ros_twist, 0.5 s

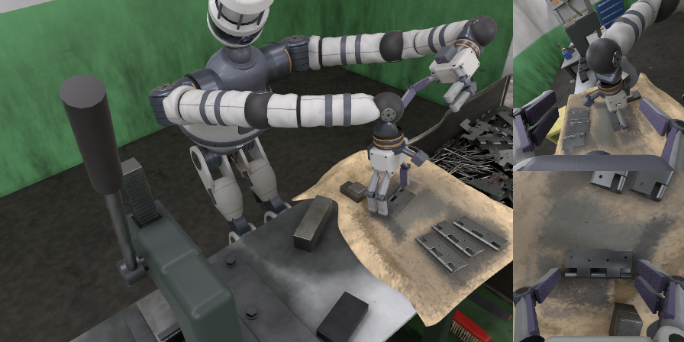R 557 74 818, 16 3 -99, 17 -99 0, 111. L 548 157 1028, 9 -90 -42, -91 9 -40, 120. Camera 990 -560 1487, -68 42 -61, 59 80 -10

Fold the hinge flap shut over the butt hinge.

right_twist: {linear: {x: -0.009, y: -0.006, z: 0.060}, angular: {x: 0.00, y: 0.00, z: 0.00}}
right_gripper: {position: 0.120}
left_twist: {linear: {x: 0.000, y: 0.000, z: 0.000}, angular: {x: 0.00, y: 0.00, z: 0.00}}
left_gripper: {position: 0.120}
